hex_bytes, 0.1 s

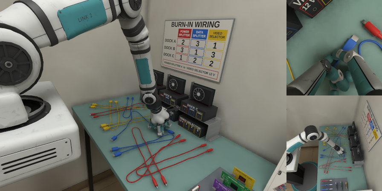R 148 490 785, 41 87 29, -70 50 -51, 38, tips 0 28 100, 6 -1 146, 16 22 108, -16 22 108, -10 -3 147. Base. Camera 1305, 2 36 93, 100 -6 0

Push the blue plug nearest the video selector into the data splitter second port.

80B8387DF7E58027FFC16800800800800800800800800800800800800800800800800800800
